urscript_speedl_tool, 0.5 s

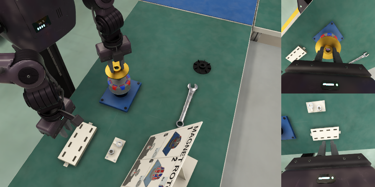R -247 661 315, 0 100 0, -38 0 -92, 15. L -97 638 562, 0 100 1, 91 -1 41, 29. Base. Camera 812, -1 82 57, 100 1 0

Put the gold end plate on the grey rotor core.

speedl(in_tool([0.000, -0.001, 0.000, 0.00, 0.00, 0.00]), a=5) # right
rq_move(219) # right
speedl(in_tool([-0.001, -0.001, 0.009, 0.01, 0.00, 0.04]), a=5) # left
rq_move(194) # left
set_base([0.000, 0.000, 0.000])
